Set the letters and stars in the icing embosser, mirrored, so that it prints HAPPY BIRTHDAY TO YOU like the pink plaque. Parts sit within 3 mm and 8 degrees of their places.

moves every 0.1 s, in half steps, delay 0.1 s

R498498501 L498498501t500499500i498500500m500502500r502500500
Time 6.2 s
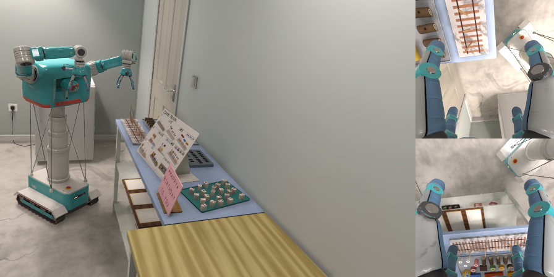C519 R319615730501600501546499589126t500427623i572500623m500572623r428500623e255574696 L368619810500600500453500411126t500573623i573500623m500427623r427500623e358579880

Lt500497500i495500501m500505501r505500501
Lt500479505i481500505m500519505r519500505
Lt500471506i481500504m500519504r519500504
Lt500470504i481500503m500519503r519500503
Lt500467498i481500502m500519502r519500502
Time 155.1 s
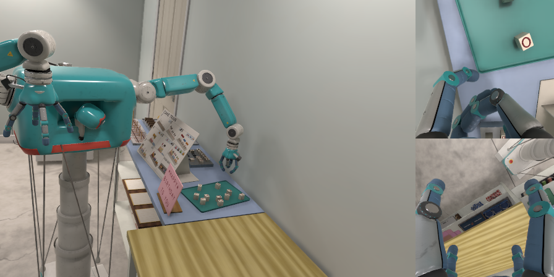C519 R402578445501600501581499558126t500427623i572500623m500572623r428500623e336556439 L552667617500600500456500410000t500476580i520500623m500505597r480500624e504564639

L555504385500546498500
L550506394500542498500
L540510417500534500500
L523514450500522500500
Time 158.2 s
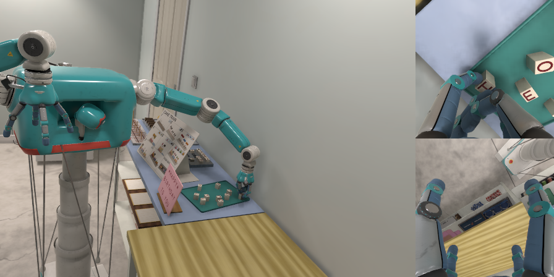C519 R402578445501600501581499558126t500427623i572500623m500572623r428500623e336556439 L568679584500600500420500440000t500476580i513500624m500505597r487500624e513592617

L500478500
L500458500
L498448502500498500500
L495450508500494500500
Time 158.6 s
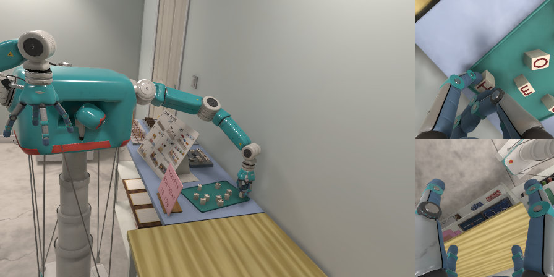C519 R402578445501600501581499558126t500427623i572500623m500572623r428500623e336556439 L568675584500600500420500440000t500476580i514500624m500505596r487500623e513589619

L484460525498480500500
L466474547498462500500e487448549
L445486575498440500500e476434562
L431494594500422500500
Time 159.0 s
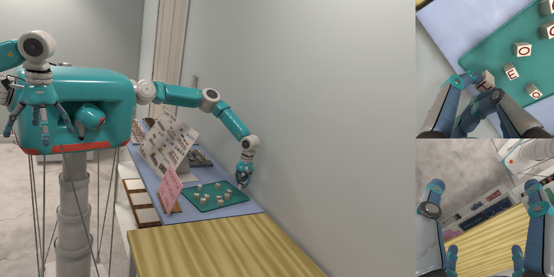C519 R402578445501600501581499558126t500427623i572500623m500572623r428500623e336556439 L564667590501600500430500428000t500476580i514500624m500505596r488500623e512579626

L424496603500412500500
L424498605498410500500
L426498606498410500500
L426498608500410500500
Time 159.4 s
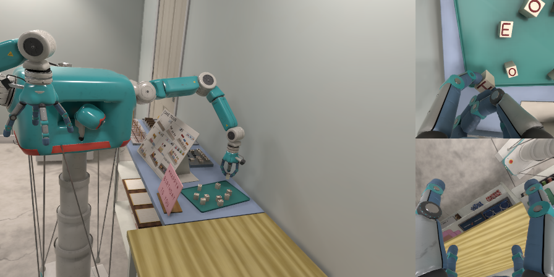C519 R402578445501600501581499558126t500427623i572500623m500572623r428500623e336556439 L548667611501600500487500401000t500476580i514500624m500505597r488500623e504563639

L428498608500410500500
L430498608500412500500
L432496610500412500500
L436496611502412500500
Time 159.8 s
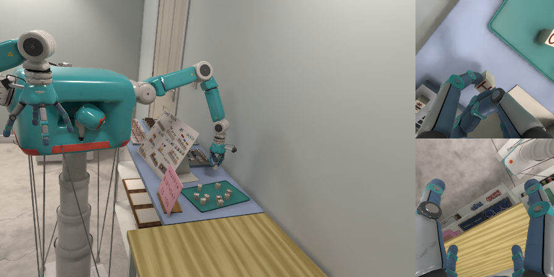C519 R402578445501600501581499558126t500427623i572500623m500572623r428500623e336556439 L532667635501600501553500415000t500476579i514500624m500505596r488500623e498550642

L440498611502412500500
L444498611500410500500
L447500614500410500500
L447502614502412500500
